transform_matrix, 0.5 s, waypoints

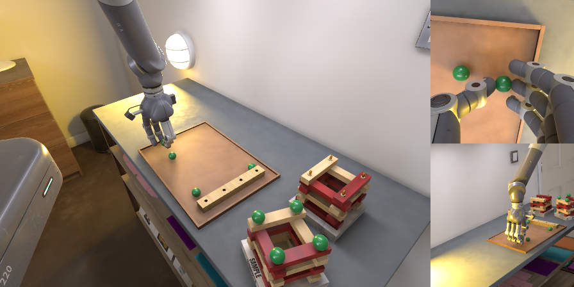R 301 519 45, -1 3 -100, -43 90 3, 21, tips 0 -21 175, 30 17 177, 0 23 179, -30 18 177. Base. Camera 366 -195 531, 12 79 -60, 98 -20 -6
matrix: -0.900 -0.435 -0.012 0.301 -0.435 0.900 0.031 0.519 -0.003 0.033 -0.999 0.045; gripper: 0.021; thumb: 0.000 -0.021 0.175; index: 0.030 0.017 0.177; middle: 0.000 0.023 0.179; ring: -0.030 0.018 0.177
base: 0.000 0.000 0.000

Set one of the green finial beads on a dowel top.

matrix: -0.900 -0.435 -0.019 0.359 -0.435 0.900 0.036 0.469 0.001 0.041 -0.999 0.091; gripper: 0.006; thumb: 0.000 -0.016 0.173; middle: 0.000 0.015 0.176; ring: -0.030 0.016 0.176
